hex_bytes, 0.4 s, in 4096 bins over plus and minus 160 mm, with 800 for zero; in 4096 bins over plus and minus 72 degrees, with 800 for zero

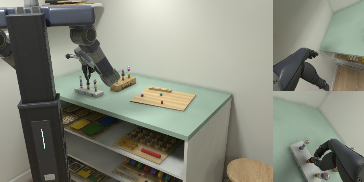R -353 561 1746, 0 100 0, 13 0 99, 7, tips 15 35 124, 24 54 125, 6 59 126, -9 40 59, -21 40 54. L -723 437 1651, 0 100 0, 17 0 -99, 96, tips 15 12 123, 21 -106 124, 4 -106 125, -13 -107 122, -28 -104 102. Base. Camera 683, -1 36 93, 100 2 0

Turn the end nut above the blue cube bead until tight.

7F27F77FD7FF8007AAFFF7F479082580B81C80E80B84781E8027FB7FB7F87FE7F5800800800800800800000800800800800800800800800800800800800800800800800800800
